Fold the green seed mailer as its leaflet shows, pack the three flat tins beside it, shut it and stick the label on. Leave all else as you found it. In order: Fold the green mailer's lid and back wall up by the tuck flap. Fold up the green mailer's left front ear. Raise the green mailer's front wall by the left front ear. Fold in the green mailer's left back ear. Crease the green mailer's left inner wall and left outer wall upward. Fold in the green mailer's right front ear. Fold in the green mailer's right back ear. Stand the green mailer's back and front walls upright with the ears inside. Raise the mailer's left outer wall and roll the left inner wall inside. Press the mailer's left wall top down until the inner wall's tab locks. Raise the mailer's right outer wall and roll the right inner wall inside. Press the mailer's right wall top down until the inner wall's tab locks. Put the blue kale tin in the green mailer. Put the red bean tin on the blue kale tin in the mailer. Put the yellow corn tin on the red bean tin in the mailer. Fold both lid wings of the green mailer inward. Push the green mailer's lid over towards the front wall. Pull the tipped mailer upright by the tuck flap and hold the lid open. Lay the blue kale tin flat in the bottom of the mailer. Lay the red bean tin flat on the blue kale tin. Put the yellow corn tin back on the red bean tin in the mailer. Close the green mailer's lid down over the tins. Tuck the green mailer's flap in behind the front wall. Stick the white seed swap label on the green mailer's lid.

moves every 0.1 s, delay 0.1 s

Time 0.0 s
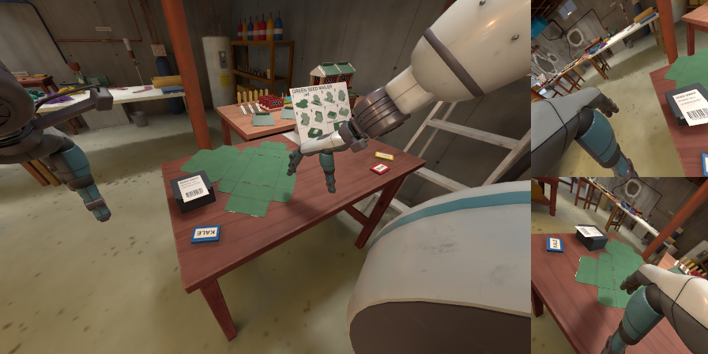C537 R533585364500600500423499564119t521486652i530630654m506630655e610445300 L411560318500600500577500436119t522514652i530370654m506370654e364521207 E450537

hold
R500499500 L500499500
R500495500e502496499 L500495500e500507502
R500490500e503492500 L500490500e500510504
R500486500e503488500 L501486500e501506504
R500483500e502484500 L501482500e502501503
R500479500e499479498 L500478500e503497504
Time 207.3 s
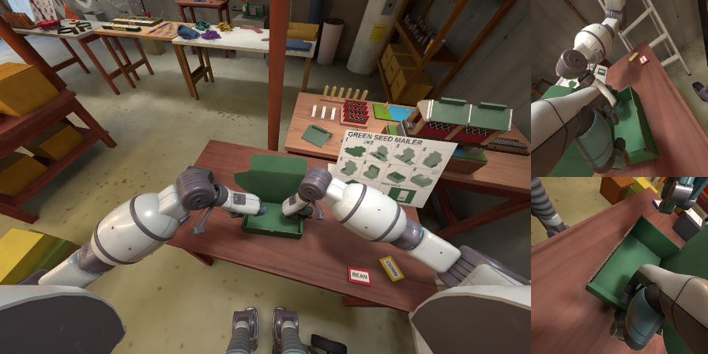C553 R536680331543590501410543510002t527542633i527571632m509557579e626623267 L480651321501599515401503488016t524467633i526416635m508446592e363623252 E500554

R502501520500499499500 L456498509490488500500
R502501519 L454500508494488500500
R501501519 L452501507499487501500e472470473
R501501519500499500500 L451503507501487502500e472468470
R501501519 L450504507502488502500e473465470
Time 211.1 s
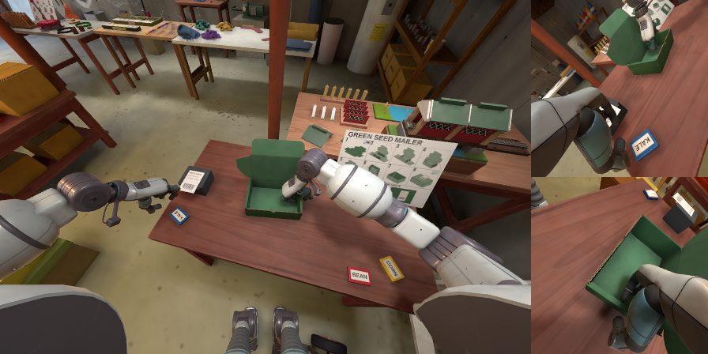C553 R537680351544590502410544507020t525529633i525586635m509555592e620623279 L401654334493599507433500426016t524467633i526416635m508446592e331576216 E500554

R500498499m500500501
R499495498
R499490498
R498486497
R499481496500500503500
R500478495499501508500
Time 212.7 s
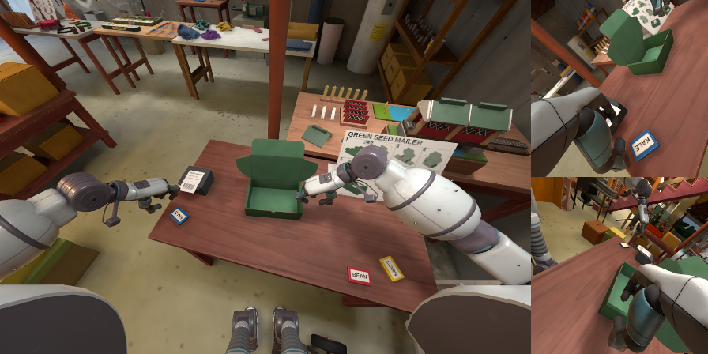C553 R546649329501600500401501513020t525529633i525586635m509555593e651602248 L401654334493599507433500426016t524467633i526416635m508446592e331576216 E500554

R503498495499500501500
hold
hold
hold
hold
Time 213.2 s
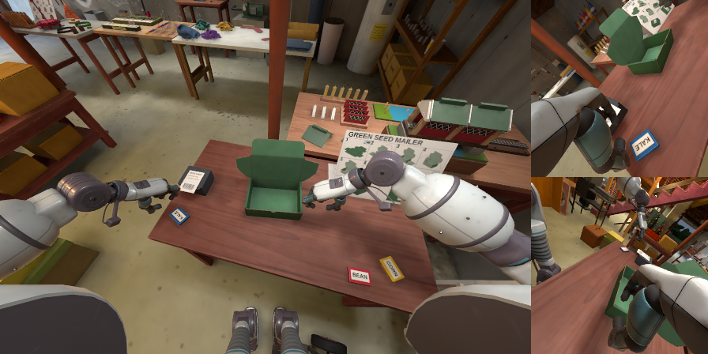C553 R548648326499600500401499513020t525529633i525586635m509555593e652601246 L401654334493599507433500426016t524467633i526416635m508446592e331576216 E500554

R501500499
hold
hold
hold
Lt500500501i499499502m500500501
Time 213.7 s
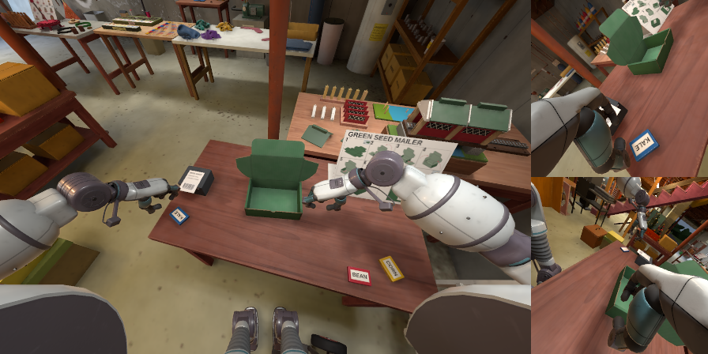C553 R548648326499600500401500513020t525529633i525586635m509555593e652601246 L401654334493599507433500426016t524467633i526416635m508446592e331576216 E500554

Lt500507509i499491511m500499512
Lt500522518i500474519m498490535
Lt501533518i502466516m497458555
Lt499535510i504471507m498434547
Lt498526501i505480499m500442524
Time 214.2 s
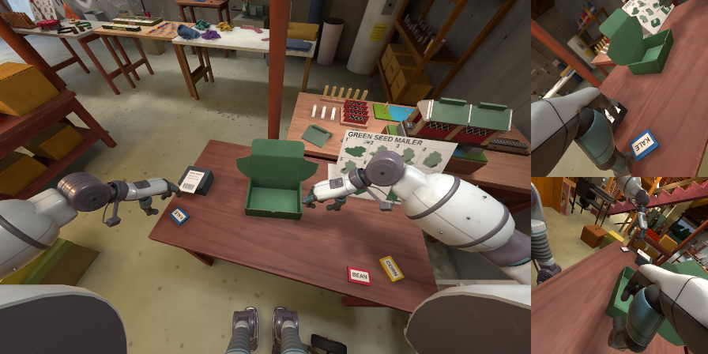C553 R548648326499600500401500513020t525529633i525586635m509555593e652601246 L401654334493599507433500426070t525494653i526384655m505423642e331576216 E500554

Lt497514498
Lm500483500
Li500499500
hold
Rt500499502i499503504m500500502
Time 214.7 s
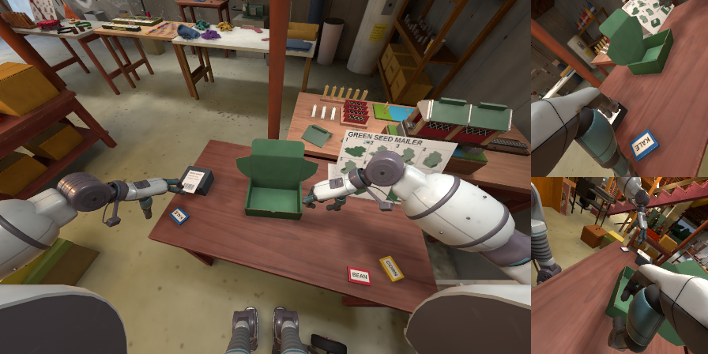C553 R548648326499600500401499513020t525529633i525586635m509555593e652601246 L401654334493599507433500426119t522514652i530370653m506370655e331576216 E500554

Rt500491512i499514515m499502519
Rt499475519i501529519m498519543
Rt497463516i503532514m497557556
Rt499469507i506524504m498570540
Rt498483500m500547517
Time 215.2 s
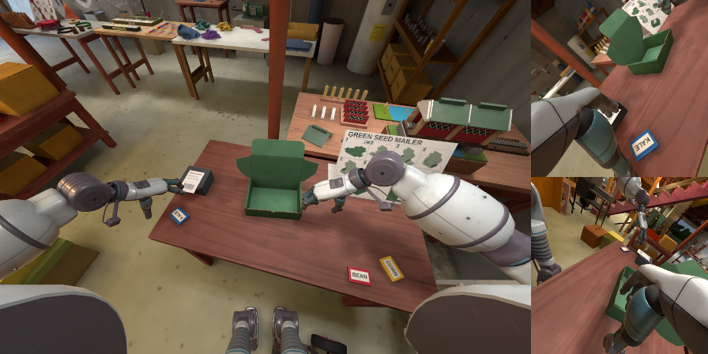C553 R548648326499600500401500513085t523498654i526620655m506589648e652601246 L401654334493599507433500426119t522514652i530370654m506370655e331576216 E500554

Rt499493498i503507499m500524501
Rm500511500
hold
Rt500505501i500495501m500497500 L500501500t500499500i500501500m500501500
Rt500509501i500492501m500496499 L500508500t500495501i500505501m500505500
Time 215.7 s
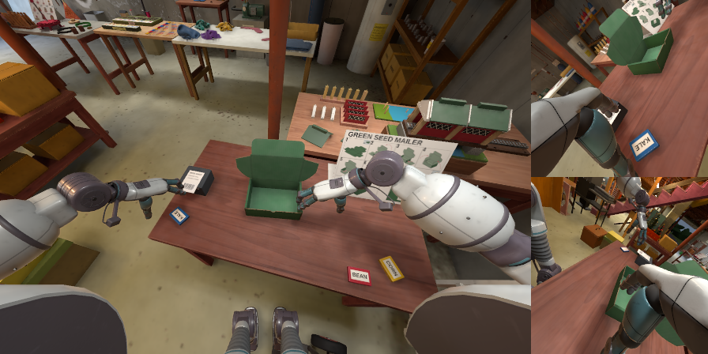C553 R548648326499600500401499513119t522487652i530630654m506630655e652601246 L401654334493599507433500426119t522514652i530370654m506370655e331576216 E500554

Ri500493501m500496500 L500516500t500492501i500507501m500508500
Ri500496500m500496500 L500521500t500490501i500509501m500510500
R500500500t499503500m500498500 L500522500t499490500i500510500m500511500
Rt499500500m500496500 L500522500t499490500i500510500m500511500
L500520500t500490500i500510500m500511500
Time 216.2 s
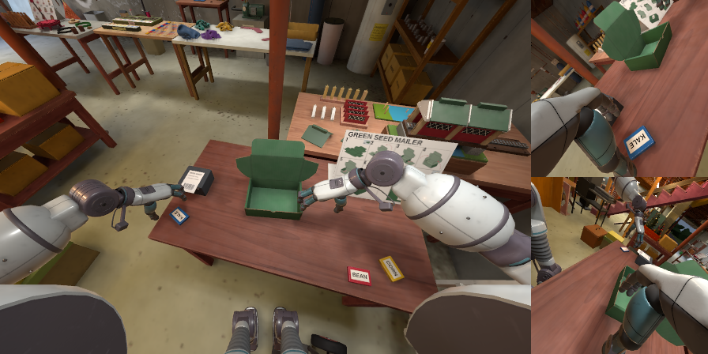C553 R548648326500600500401500513104t521497653i530620655m506623654e652601246 L401663334493600507433500426097t522501653i530384655m506383654e333581216 E500554

L500513500t500494500i500504500m500505500
L500505500t500495500i500504500m500504500
Lt500497500i500501500m500501500
Lt500490500i500505500m500503500
Lt500499500i500501500m500501500
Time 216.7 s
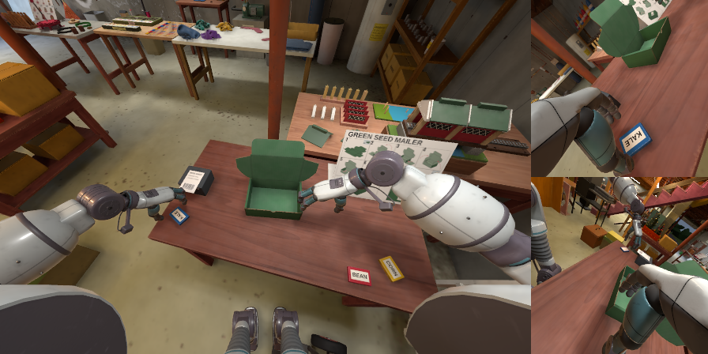C553 R548648326499600500401500513104t521496653i530620655m506621654e652601246 L401668334493599507433500426080t521492653i529391655m506392654e334584216 E500554

Li500501500
hold
R499500501
hold
hold
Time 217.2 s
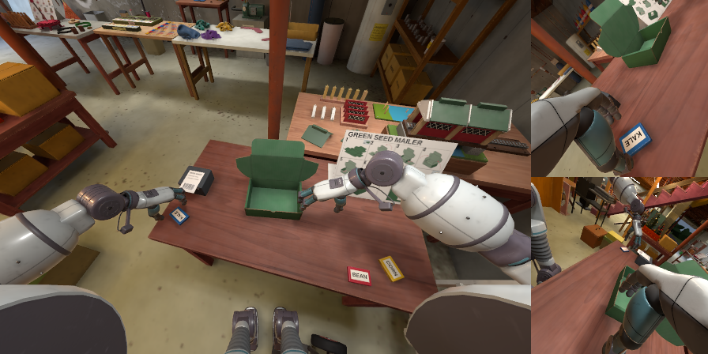C553 R548648326499600500401499513104t521496653i530620655m506621655e652601246 L401668334493599507433500426077t521491653i529393655m506393654e334584216 E500554

hold
R500500499
R501501498
R502503496
R502505493500499501500e506492494
R503508489501498501500e509487492
R505510485501498501500e511483490
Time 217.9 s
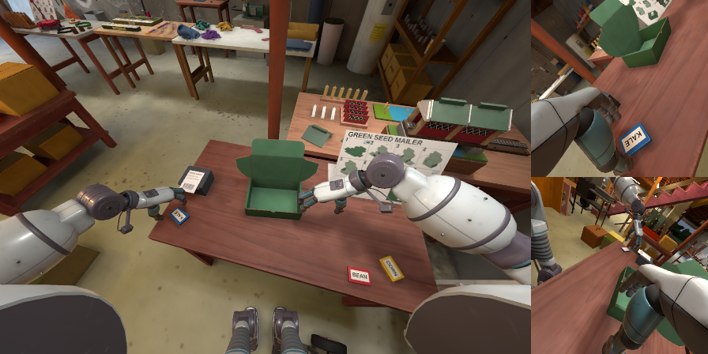C553 R548649325499600500401499512104t521496653i530620655m506621655e653599245 L401668334493599507433500426078t521491653i529393655m506393654e334584216 E500554

R507511482500497502500e513479488
R508511480500497503500e515474487
R509513477501498503500e515470486
R510514474501498502500e516467486
R511513473501498502500e515464488
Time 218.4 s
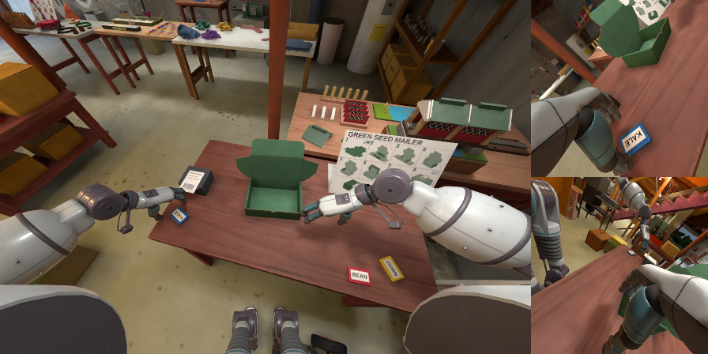C553 R552655315495600501400495508104t521496653i530620655m506621655e660587239 L401668333493599507433500426078t521491653i529393655m506393654e334584216 E500554

R513513472500498502500e515461489
R515512471500499502500e513459490
R516511470501500502500e511456492
R516509470501500501500e511454494
R517508471501500500500
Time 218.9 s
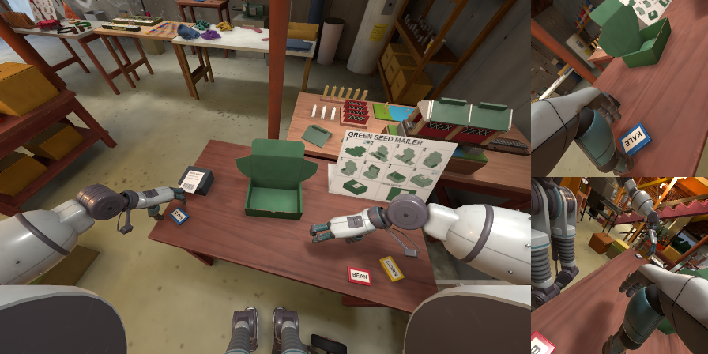C553 R559661300492600503400492506104t521496653i530620655m506621655e668566233 L401668334493599507433500426078t521491653i529393655m506393654e334584216 E500554

R519507473501501500500
R519505474502501499500
R520504476502501498500
R519503477501501498500
R519502480501502498500
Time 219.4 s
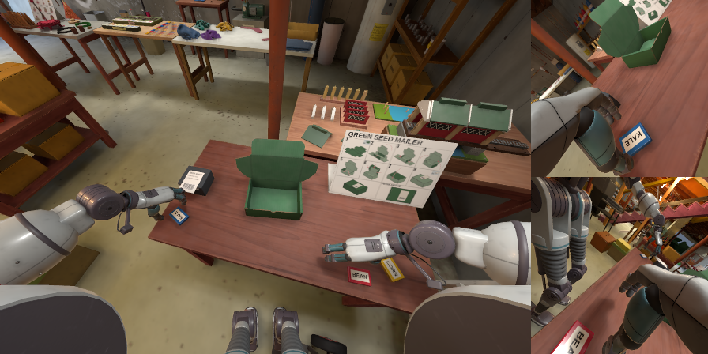C553 R569665286494600506400493507104t521496653i530620655m506621655e670542233 L401667333493599507433500426078t521491653i529393655m506393654e334584216 E500554

R518501483502502497500
R517500485502501497500
R514499487501501497500e497475509
R512499490501501497500e496480510
R510500493e497486507
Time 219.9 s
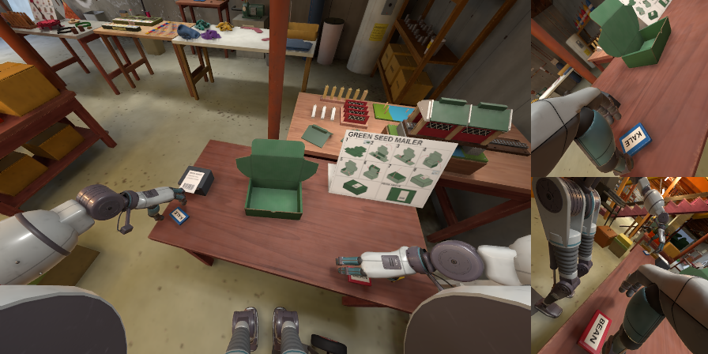C553 R578665277499600510401498510104t521496653i530620655m506621655e669526237 L401667333493599507433500426078t521491653i529393655m506393654e334584216 E500554

R507500496500500499500e498491505
R504500497500500499500e499495502
hold
hold
hold
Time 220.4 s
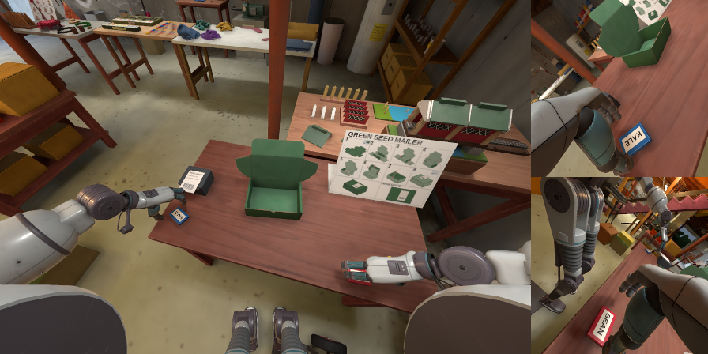C553 R581665275501599511401500510104t521496653i530620655m506621655e669521239 L401668334493599507433500426078t521491653i529393655m506393654e334584216 E500554

L504512500500494500500
L507524501500489500500
L507526500500491500500
L504519500
L501517500
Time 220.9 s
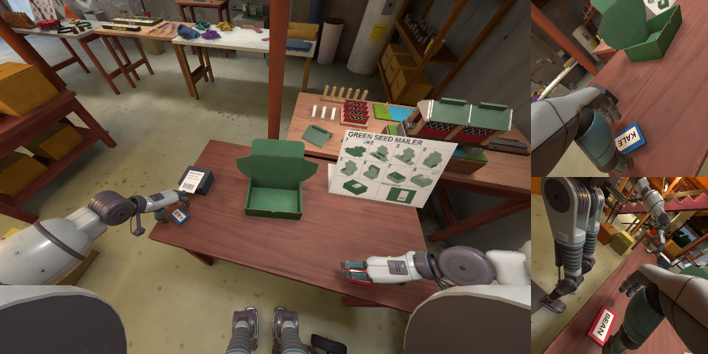C553 R581665275501599510401500510104t521496653i530620655m506621655e669521239 L403675334492600506441500419078t521491653i529393655m506393654e340595213 E500554

L500516500
L500510500
hold
hold
Lt500498500i500501500m500502500
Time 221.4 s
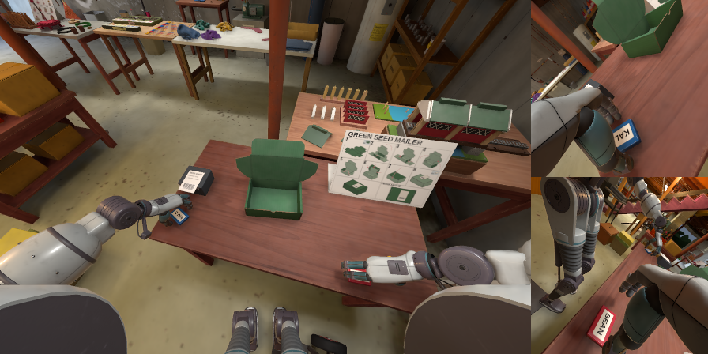C553 R581665275501599510401500510104t521496653i530620655m506621655e669521239 L403681334492599506442500419078t521491653i529393655m506393654e342599212 E500554

Lt500494500i500505500m500505500
Lt500491500i500508500m500508500
Lt500489500i500511500m500510500
Lt500489500i501511500m500511500
Lt500490500i501512500m500511500
Lt500491500i500512500m500511500
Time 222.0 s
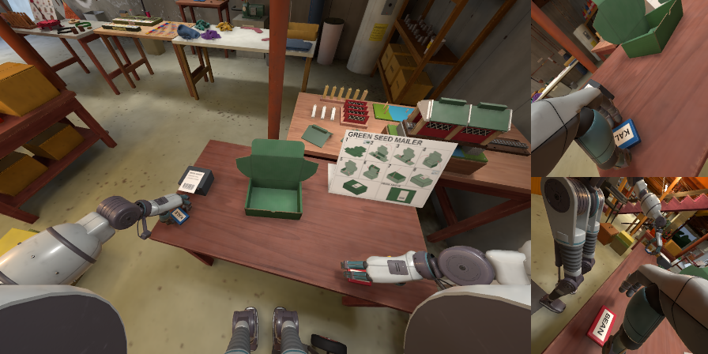C553 R581665275501599510401500510104t521496653i530620655m506621655e669521239 L403681334492600506442500419056t521479653i529402655m506404655e342599212 E500554

Lt500497499i500503499m500502499
Lt501483497i500509498m500505498
Lt502468491i500517495m500509496
Lt503465490i500521495m500512496
Lt503464490i499524495m500516496
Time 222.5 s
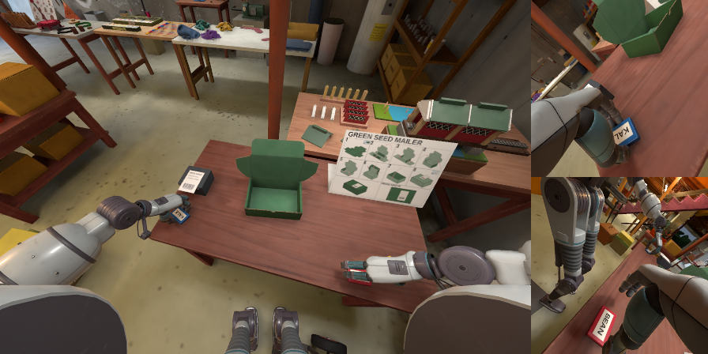C553 R581665275501599510401500510104t521496653i530620655m506621655e669521239 L403681334492600506442500419046t522474653i530408654m506408654e342599212 E500554

Li499524494
hold
hold
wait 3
L500485500
L500469500e493487499
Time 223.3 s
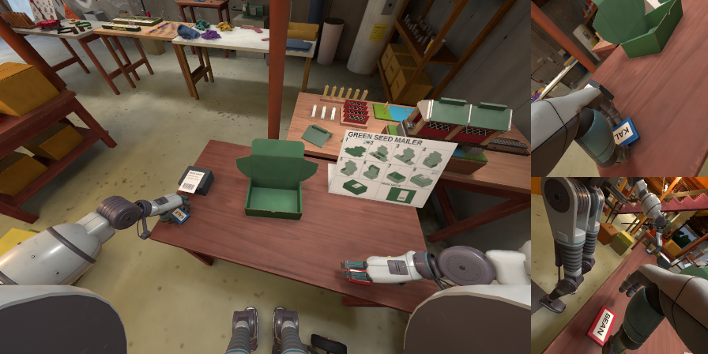C553 R581665275501599510401500510104t521496653i530620655m506621655e669521239 L403681334492600506441500419046t522475653i529409654m505409655e342599212 E500554

L502460501e491484501
L507463500t502464489e491484505
R500500500 L518467503500506500500e490484515
L530471506500513500500e493490525
L540482507500517500500
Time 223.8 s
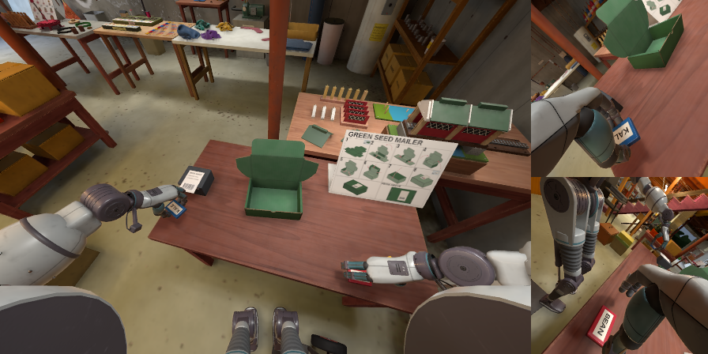C553 R581665275501599511401500510104t521496653i530620655m506621655e669521239 L407663334492599506439500421046t522475653i529409654m505409655e337591215 E500554

L547491508500519500500
L550495508500520500500
L550494508500520500500
L551494508499519499500
L551495508499519499500t501464489m501515495
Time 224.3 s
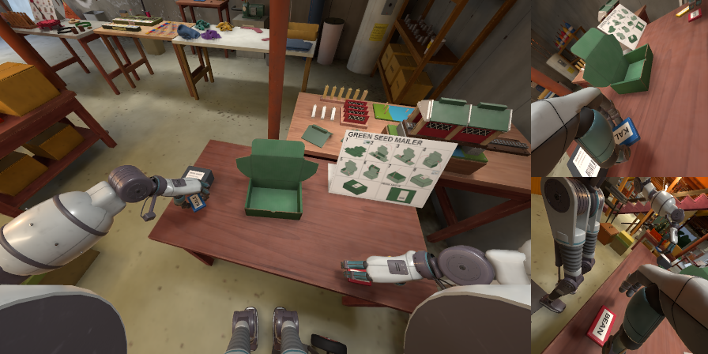C553 R582665275501599510401500510104t521496653i530620655m506621655e669521239 L431657338493599509416499446046t522475653i529409654m505409655e341600233 E500554

L550495509500520499500e528533540
L550495509500520499500e531530541
L550495508500519499500
L550494508500518500500
L550498507499515500500
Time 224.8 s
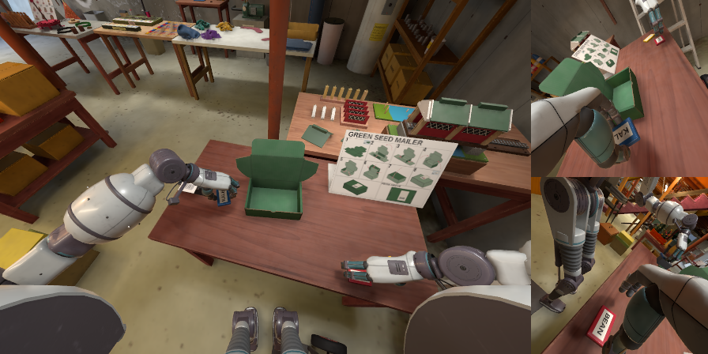C553 R582665275501599511401500510104t521496653i530620655m506621655e669521239 L458654343498599511402500479046t521475653i529409654m505409655e356615254 E500554

L549498507500510500500
L548499507500506500500
L548501506500504499500
L548501507500503499500
L548502506500503500500
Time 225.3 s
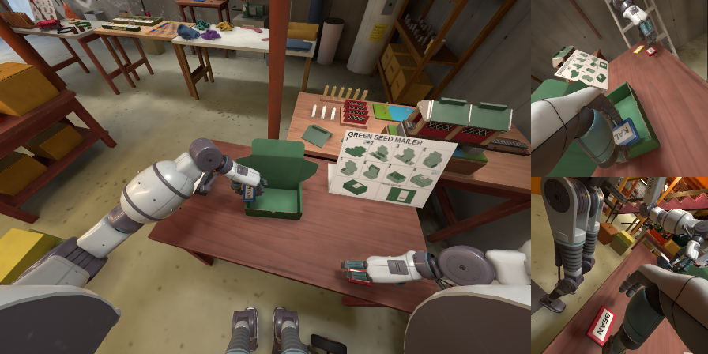C553 R582665275501599510401500510104t521496653i530620655m506621655e669521239 L484654347499599510400500497046t521475653i529409654m505409655e375625274 E500554

L547505506500503500500
L544510506500503499500e537514516
L532521504501502499500
L519530502501501500500
L508536500
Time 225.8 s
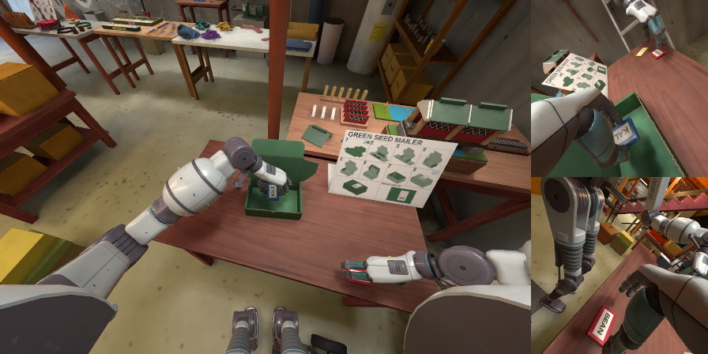C553 R581665275501599510401500510104t521496653i530620655m506621655e668521239 L508661349500599510400499502046t521475653i529409654m505409655e395633283 E500554

L502537500
L499534500
L499529500
L500521500
L500514499
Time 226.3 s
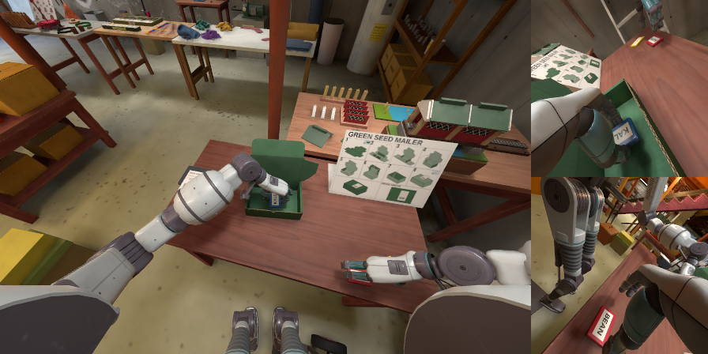C553 R581665275501599510401500510104t521496653i530620655m506621655e669521239 L509677350500599510400499502046t521475653i529409654m505409655e397636279 E500554

L500506500t500464489m501515495
hold
L499502500500500500500
hold
Lt502472494i500517497m501512497
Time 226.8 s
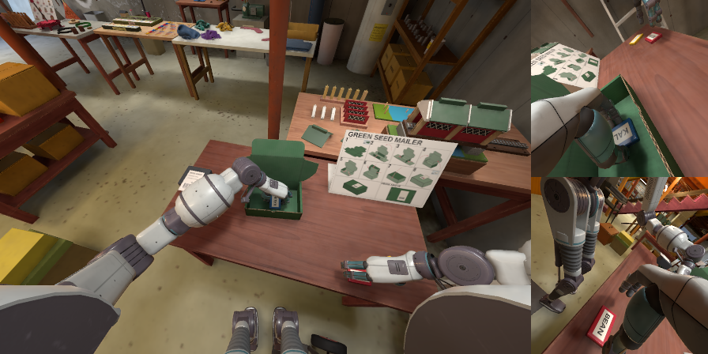C553 R581665275501599510401500510104t521496653i530620655m506621655e669521239 L509680350501599510400500502046t519475653i529409654m505408655e397637278 E500554

Lt501491498i500506499m500504499
Lt500501500i500499500m499500500
Lm500499500
Li500499500
Lt500499500i500498500m500499500
Lt500501500i500496500m500497500
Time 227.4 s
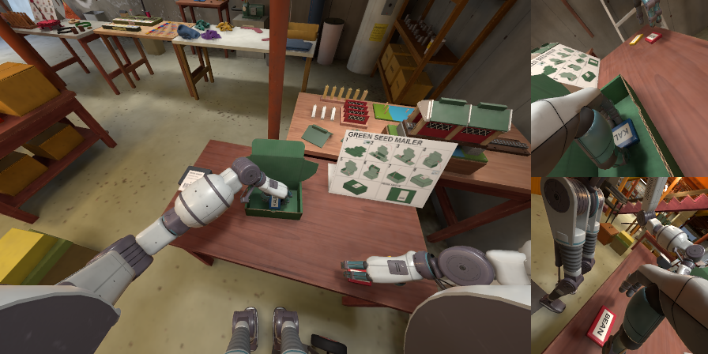C553 R581665275501599510401500510104t521496653i530620655m506621655e669521239 L509680350501599510400500502050t519478653i529408654m505407655e397637278 E500554

Lt501506500i500491501m500493500
Lt502510500i501485501m500491500
Lt502510500i501482501m500492500
Lt501505500i501483500m500496500
Lt501501500i501488499
Li501492499
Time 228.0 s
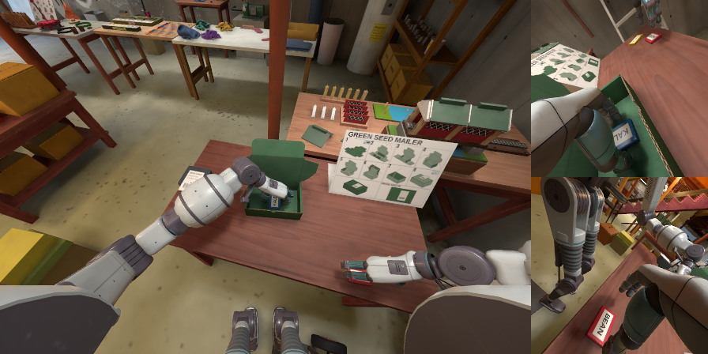C553 R581665275501599510401500510104t521496653i530620655m506621655e669521239 L509680350501599510400500502073t521488653i530393655m505396655e397637278 E500554

Li501496499
Li501499500
hold
Li500507501
R500502500500501500500 L500498500t500498500i499510501m500502500
R502513500500504500500 L500485500t500495500i499513500m500505499
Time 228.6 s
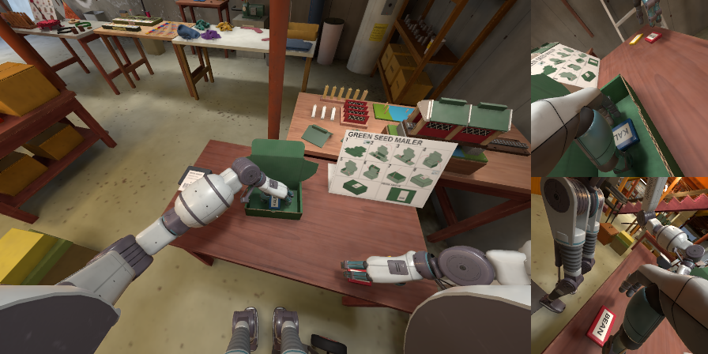C553 R581665275501599510401500510104t521496653i530620655m506621655e669521239 L509680350501599510400500502075t521488653i530387654m505396655e397637278 E500554

R504525499500507500500e503523496 L500471500i500511500m500505500
R504528499500507500500e504530489 L500461500t500496500i500504500m500504500
R503525499500505500500 L499459499t500499500i500501500m500501500
R503522499 L491461500499500500500t500490499i500506499m501504499e493492509
R501520499 L480466500498498500500t500499500i500502500m500501500
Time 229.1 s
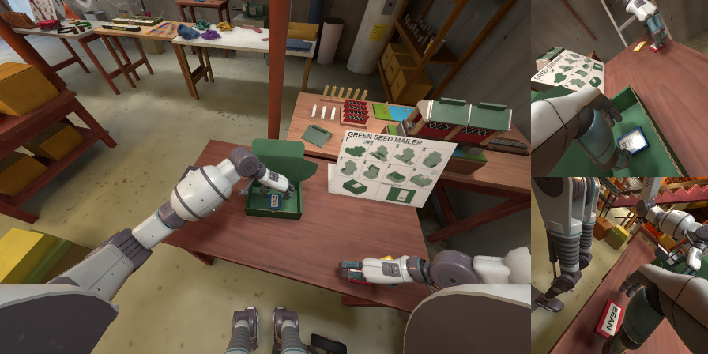C553 R583677275502599510402500520104t521496653i530620655m506621655e670535235 L508663350500599511400500502061t522483653i530401654m505402654e394633283 E500554

R500512501 L467474501498497500500t500496500i500503500m500502500
L458480501498496500500t500503501i500498501m500499501
L453487500497495500500m500499500
R500500499 L453489500497495500500
L454489501497495500500t500501500
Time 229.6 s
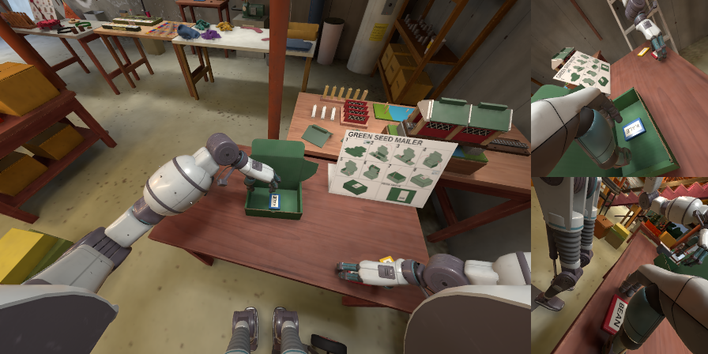C553 R583681275502599510402500520104t521496653i530620655m506621655e671539234 L491652350500600508400500496057t521480653i530403655m506403655e382627279 E500554

L454489501497496500500
L453489500497496500500
L453489500497495500500
L453489501497495500500e473483482
L455489501497496500500
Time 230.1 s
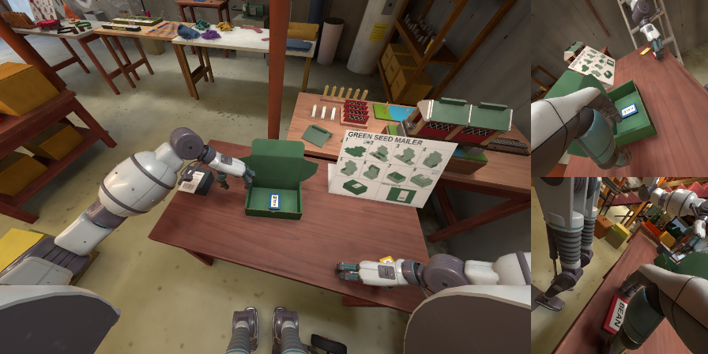C553 R583681275502599510402500520104t521496653i530620655m506621655e670539234 L467646349500600503401501488058t521481653i530403655m506403654e365618270 E500554

L469493500497497501500
hold
hold
L501501501500500500500
hold
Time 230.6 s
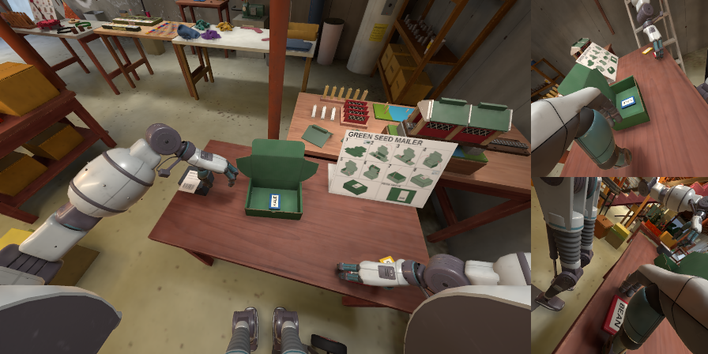C553 R583681274502599510402500520104t521496653i530620655m506621655e671538234 L454643349500600500401500484058t521481653i530403655m506403654e358613265 E500554

Rt500502500i500499500m500499500 L500500500
Rt500506500i500495500m500496500
Rt500509500i500492500m500492500
Rt500511500i500490500m500490500
Rt500511500i500490500m500489500
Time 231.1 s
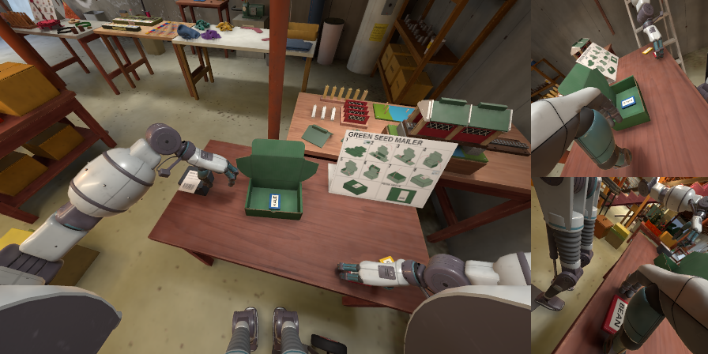C553 R583681274502599510402500520094t521501653i530615655m506617654e671538234 L454643349500600500401500484058t521481653i530403655m506403654e358613265 E500554

Rt500511500i500490500m500489500
Rt500511500i500489500m500489500
Rt500503500i500498500m500499500
Rt501518499i500491500m500497499
Rt502533496i500482498m500492498
